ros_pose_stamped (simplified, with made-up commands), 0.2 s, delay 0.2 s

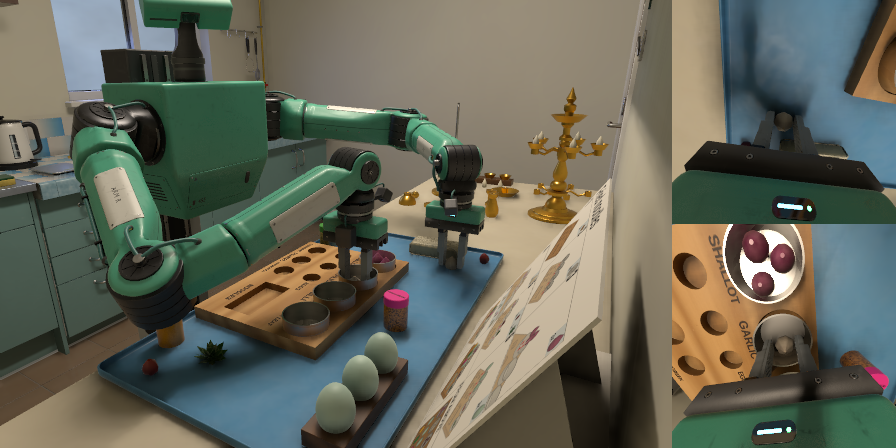R 547 -97 39, 0 1 -100, 100 0 0, 31. L 671 104 26, 0 0 -100, -100 0 0, 28. Camera 908 -773 401, -49 82 -32, 86 51 -1
right_pose: {position: {x: 0.5467, y: -0.0970, z: 0.0386}, orientation: {x: -0.707, y: -0.708, z: -0.004, w: 0.001}}
right_gripper: {position: 0.0315}
left_pose: {position: {x: 0.6708, y: 0.1039, z: 0.0256}, orientation: {x: -0.706, y: 0.708, z: 0.001, w: 0.001}}
left_gripper: {position: 0.0283}

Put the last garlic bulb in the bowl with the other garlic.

right_pose: {position: {x: 0.5467, y: -0.0969, z: 0.0525}, orientation: {x: -0.707, y: -0.708, z: -0.004, w: 0.001}}
left_pose: {position: {x: 0.6704, y: 0.1030, z: 0.0256}, orientation: {x: -0.707, y: 0.708, z: 0.001, w: 0.001}}
left_gripper: {position: 0.0233}
